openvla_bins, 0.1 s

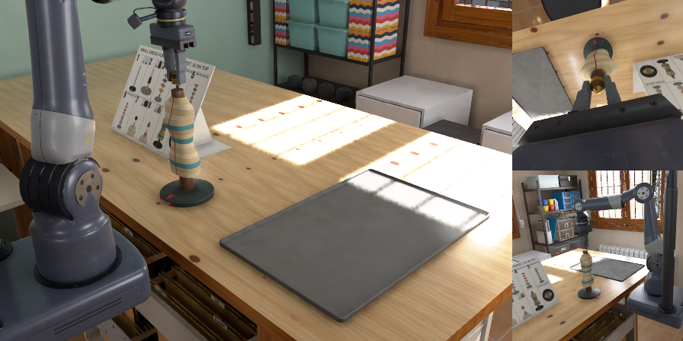R -186 -219 1259, 3 91 42, -71 -28 64, 26. Base. Camera 647, -3 -90 -43

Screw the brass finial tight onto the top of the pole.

128 130 129 128 128 128 45 128 128 128
